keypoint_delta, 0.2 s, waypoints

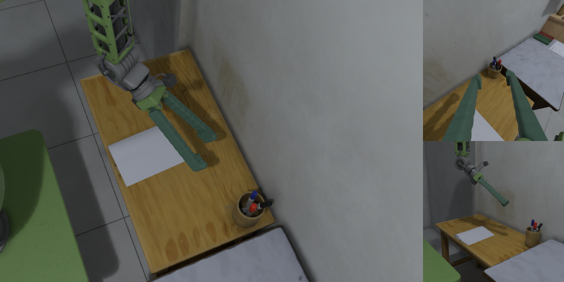R 89 1066 503, 67 64 -37, -28 -25 -93, 80. Camera 1796, 9 89 44, 99 -10 0

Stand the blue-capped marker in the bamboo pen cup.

done
